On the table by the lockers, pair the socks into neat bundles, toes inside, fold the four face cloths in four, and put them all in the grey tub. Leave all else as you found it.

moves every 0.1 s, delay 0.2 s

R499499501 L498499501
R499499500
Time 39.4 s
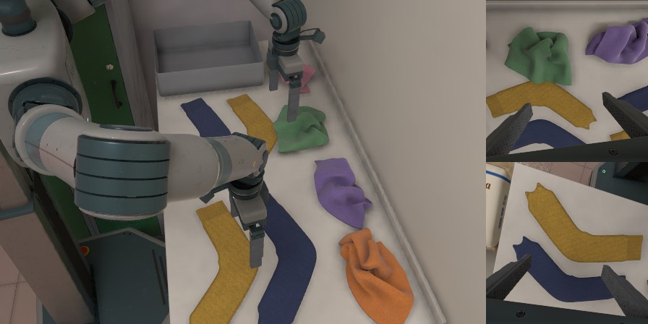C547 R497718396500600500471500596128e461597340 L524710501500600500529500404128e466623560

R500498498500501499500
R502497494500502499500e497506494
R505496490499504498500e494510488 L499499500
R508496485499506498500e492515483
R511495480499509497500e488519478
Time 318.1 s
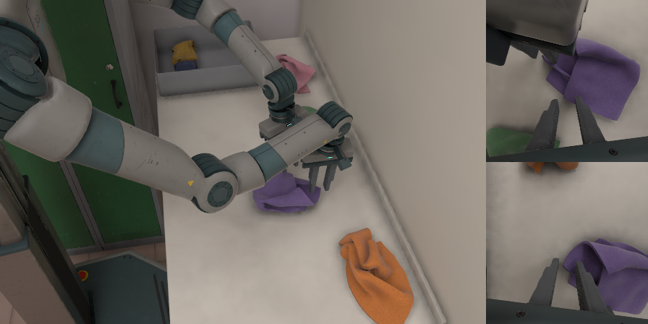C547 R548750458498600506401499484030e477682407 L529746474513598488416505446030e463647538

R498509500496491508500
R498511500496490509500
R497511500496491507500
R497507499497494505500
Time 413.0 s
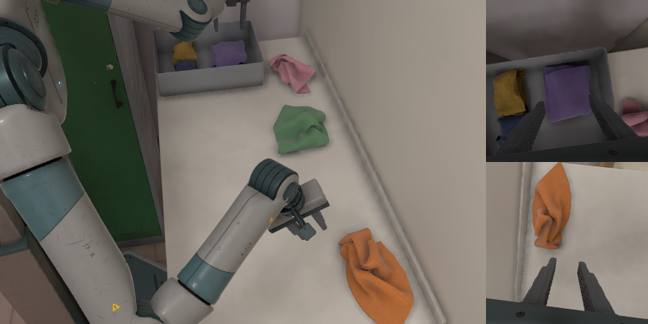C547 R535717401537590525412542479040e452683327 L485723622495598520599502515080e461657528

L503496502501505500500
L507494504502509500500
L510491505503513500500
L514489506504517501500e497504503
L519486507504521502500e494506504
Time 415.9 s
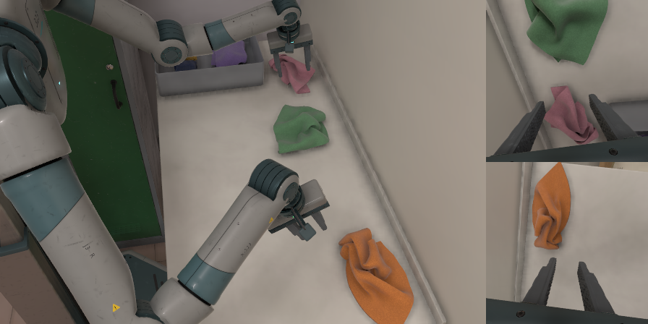C547 R535717400537590525412542479040e452683327 L539730563516596524402517497080e445677529

L488521472500525509500e497504500
L489517477499520508500e498502500
L491513482499516506500
L493509488499511504500
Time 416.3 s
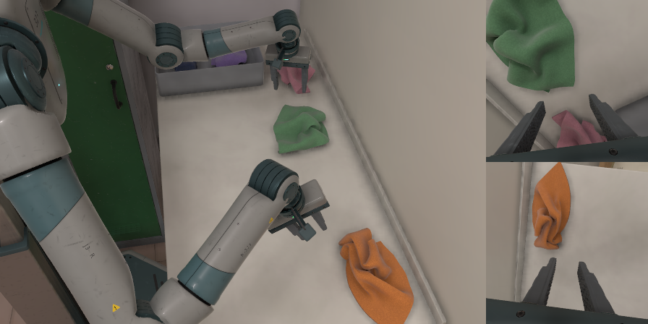C547 R535717400537590525412542479040e452683327 L535738552511597521405505530080e443679529

L495505493
L497502497500503501500
hold
hold
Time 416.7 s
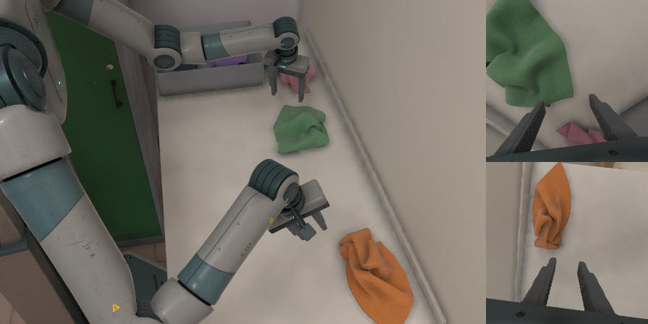C547 R535717400537590525412542479040e452683327 L533742548509598519409500541080e442680529

hold
L500504502498502501479
L501509504497503501460
L502519506497504501468
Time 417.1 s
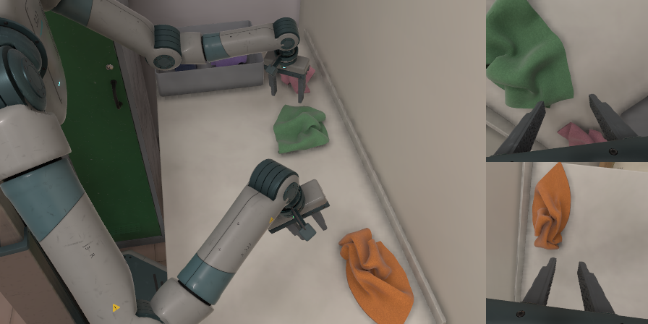C547 R535717400537590525412542479040e452683327 L533742548509598519409500542078e442680529

L503526506498504501500
L502529505
L501526503
L500517501
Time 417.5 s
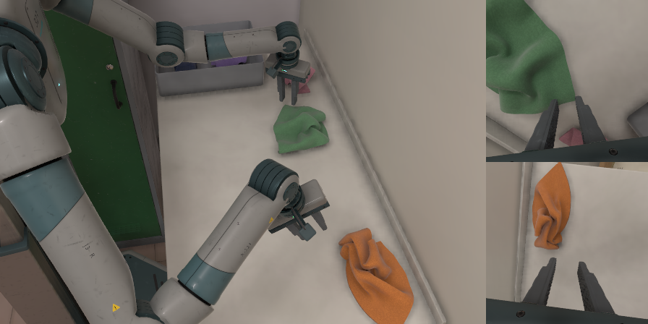C547 R535717400537590525412542479040e452683327 L534749550508598516411499546031e444678529

hold
L498502501500500499500
L498500501
hold
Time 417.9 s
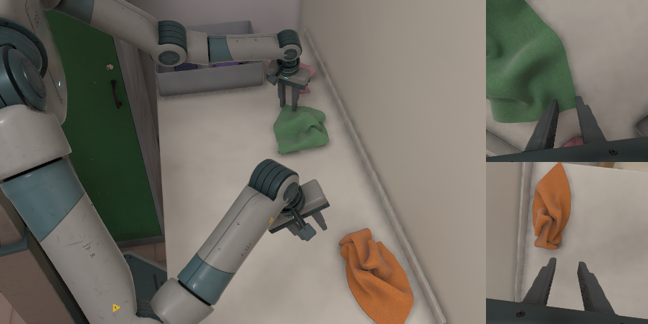C547 R535717400537590525412542479040e452683327 L535754550508598516412499547031e445677528

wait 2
L499501501
hold
L499502501
L499502500500500500496
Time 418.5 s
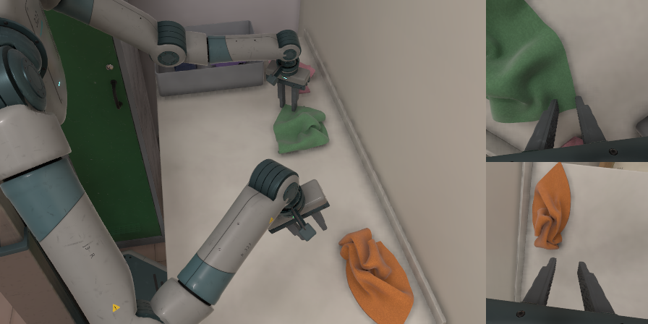C547 R535717400537590525412542479040e452683327 L535755550508598516412500547031e445677528

L500501500
L500501499500500500495
L501501499
L501502499500500500496
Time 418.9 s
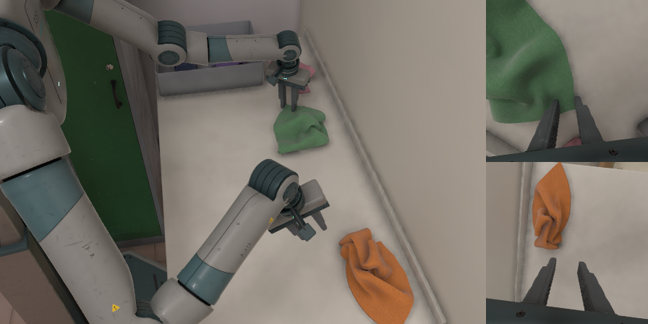C547 R535717400537590525412542479040e452683327 L535755550508598516412500547027e446677528

L501502499
L501502499500500500495
L501502499
L502502499500500500494
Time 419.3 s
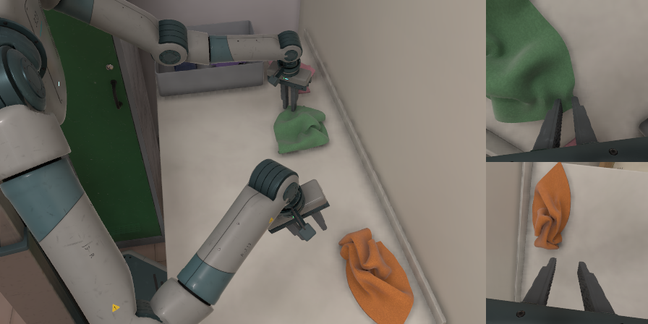C547 R535717400537590525412542479040e452683327 L536755550508598516412500547018e447676528

L503502498500500500494
L502502498
hold
hold
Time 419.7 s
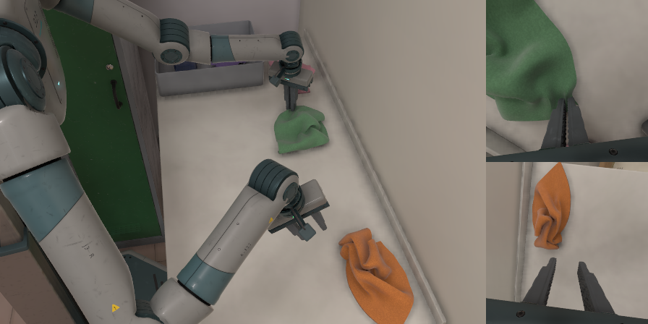C547 R535717400537590525412542479040e452683327 L537755549508598516412500547005e448674527

hold
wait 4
L497494498498500498500
L496485496495499495500
L494471493493499491500
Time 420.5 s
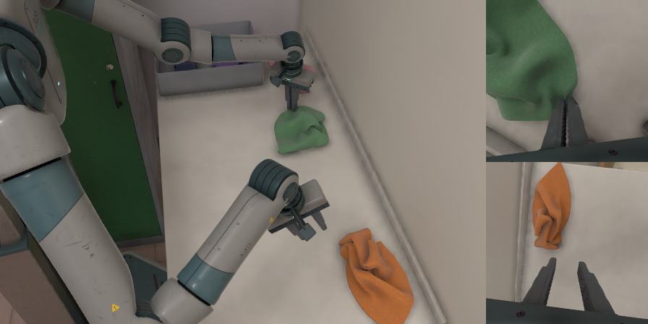C547 R535717400537590525412542479040e452683327 L538755549508598516412500547005e449674527

L492459491491498488500
L491452488490497485500
L490450485489496484500
L490451482489495484500
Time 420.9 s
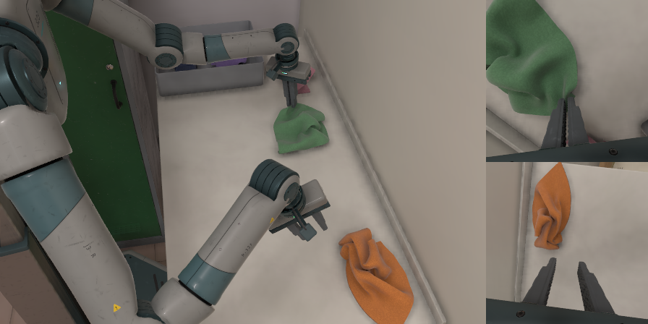C547 R535717400537590525412542479040e452683327 L537748547516598509411510545005e441681530

L490452480489494484500e471522493
L489452478489493483500e473521487
L489453476489492483500e475521483
L489453475490492484500e478519482
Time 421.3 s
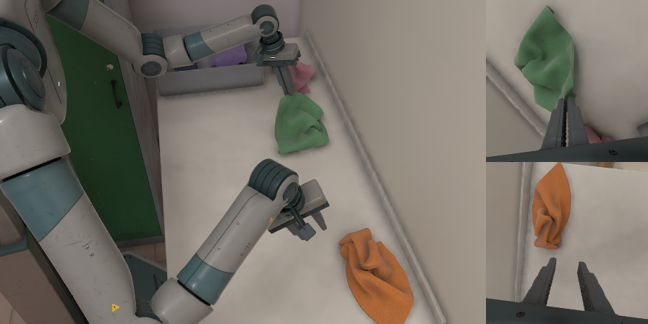C547 R535717400537590525412542479040e452683327 L534732541534594499413531538004e429689531

L490454474491493484500e481517480
L490454473491493485500e484514478
L490455474492494486500e486512477
L491456473493494486495e489511475
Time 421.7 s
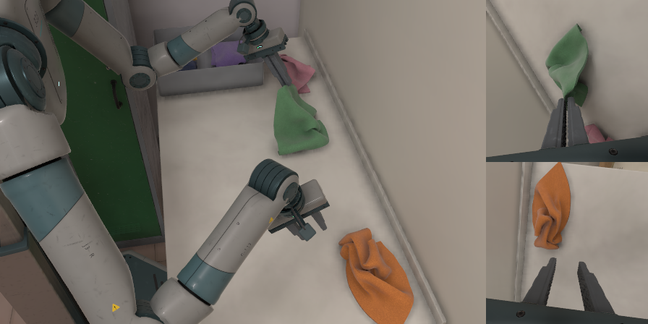C547 R535717400537590525412542479040e452683327 L530717533551586492418551526004e421696525

L491457472494494486500e490510474
L491457471495494486500e492509472
L491457470496494487500e493508470
L491457469497494487500e495507469
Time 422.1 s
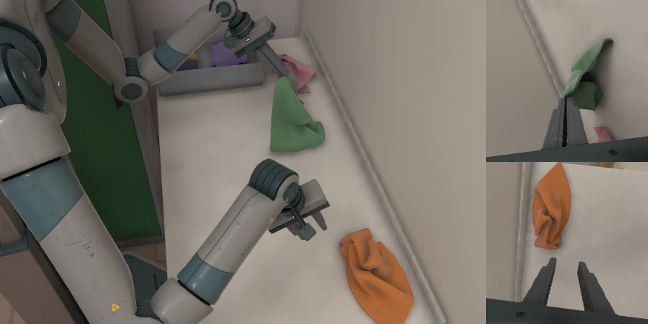C547 R535717400537590525412542479040e452683327 L527702524565576489426565515003e416700517

L491458469498493488500e495506468
L492461470499494489500e496504469
L492466473499495490500e497503471
L494473479499496492500
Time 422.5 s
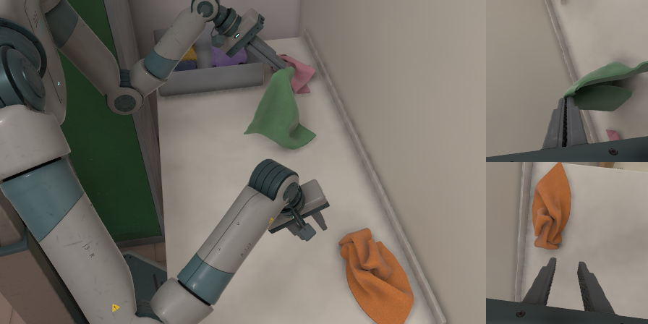C547 R535717400537590525412542479040e452683327 L524688514575565491435576507002e413703507

L495480485500497494500
L496488491500498496500
L497494496
hold
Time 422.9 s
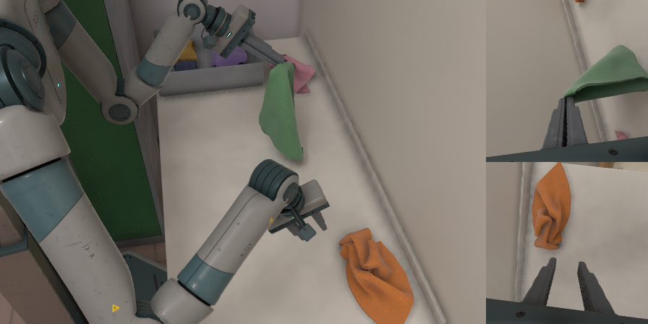C547 R535717400537590525412542479040e452683327 L522679506582558495443582503002e412704499

hold
hold
hold
hold
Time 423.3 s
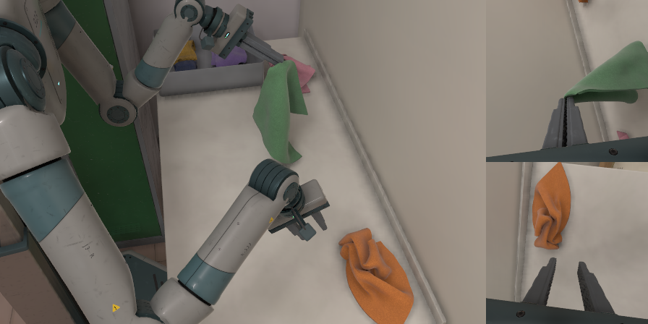C547 R535717400537590525412542479040e452683327 L522678505583556496444583503002e412704498

hold
hold
hold
hold
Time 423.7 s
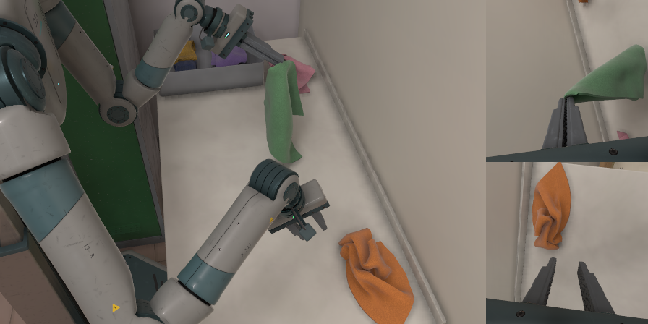C547 R535717400537590525412542479040e452683327 L522678505583556496444583503002e412704498

hold
hold
hold
hold
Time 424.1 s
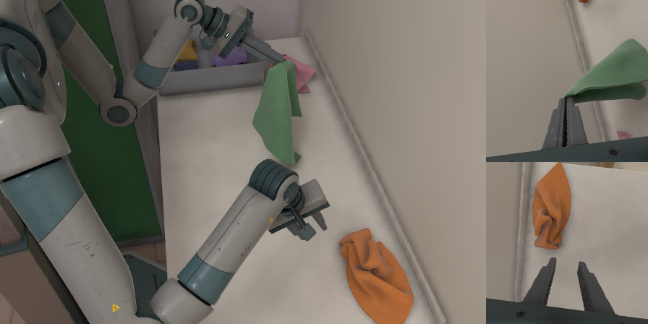C547 R535717400537590525412542479040e452683327 L522678505583556496444583503002e412704498

hold
hold
hold
hold
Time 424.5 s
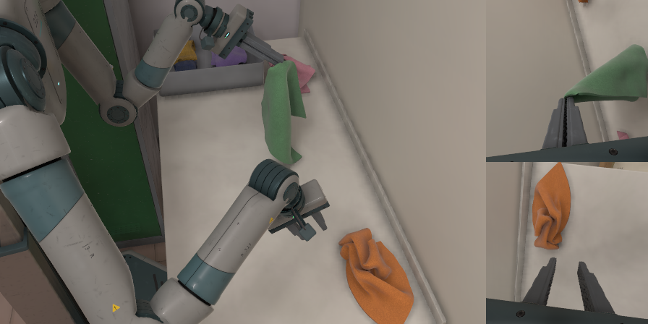C547 R535717400537590525412542479040e452683327 L522678505583556496444583503002e412704498

hold
hold
hold
hold
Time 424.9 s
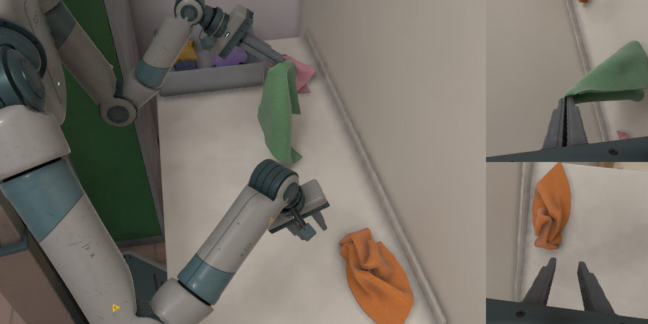C547 R535717400537590525412542479040e452683327 L522678505583556496444583503002e412704498

hold
hold
hold
hold
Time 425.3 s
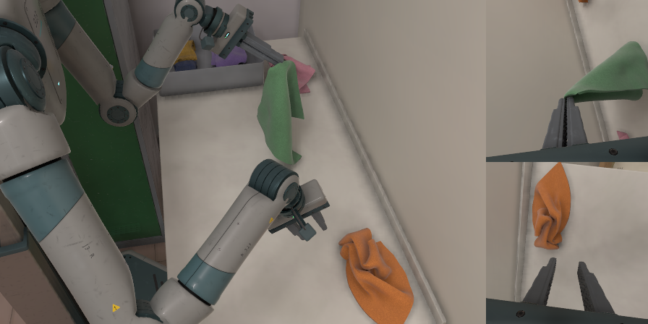C547 R535717400537590525412542479040e452683327 L522678505583556496444583503002e412704498

hold
hold
hold
hold
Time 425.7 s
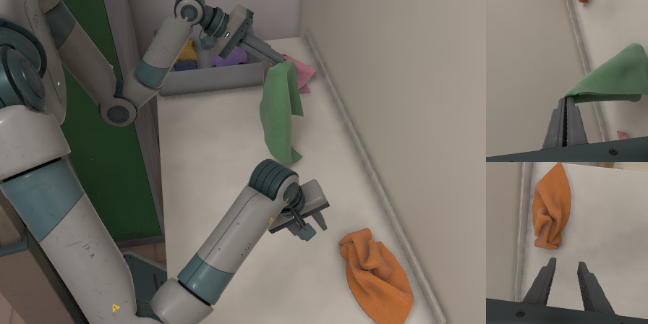C547 R535717400537590525412542479040e452683327 L522678505583556496444583503002e412704498

hold
hold
hold
hold
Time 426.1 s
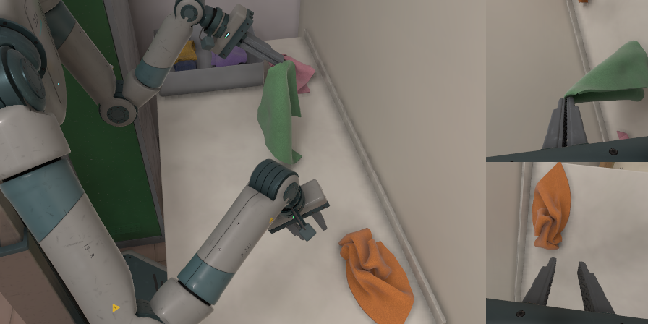C547 R535717400537590525412542479040e452683327 L522678505583556496444583503002e412704498

hold
hold
hold
hold
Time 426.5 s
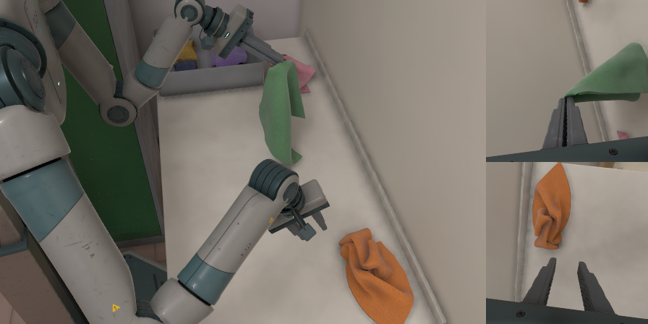C547 R535717400537590525412542479040e452683327 L522678505583556496444583503002e412704498

hold
hold
hold
hold
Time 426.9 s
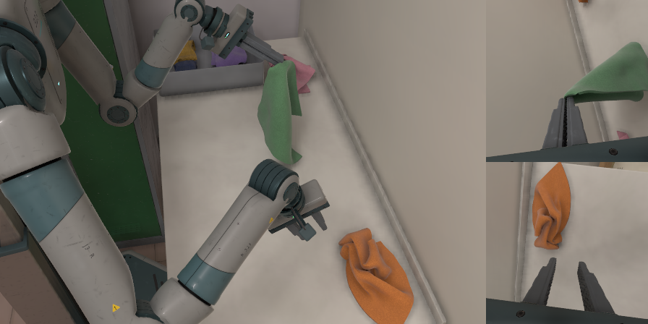C547 R535717400537590525412542479040e452683327 L522678505583556496444583503002e412704498

hold
hold
hold
hold
